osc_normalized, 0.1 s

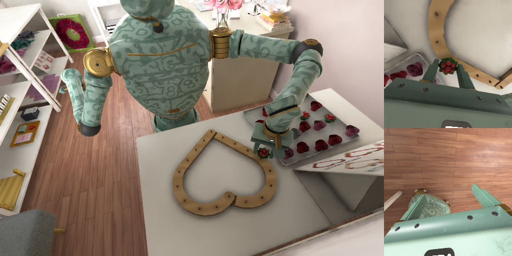R -88 -485 698, -17 -6 -98, -93 -32 19, 110. L 545 280 840, -1 1 -100, -54 -84 0, 44. Base. Camera 833 1 1398, -63 8 -77, 20 98 -6

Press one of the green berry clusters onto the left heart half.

[0.000, 0.000, 0.000, 0.000, 0.000, 0.000, -1.00, -0.002, 0.001, -0.028, 0.000, 0.000, 0.000, 0.39, 0.000, 0.000, 0.000]
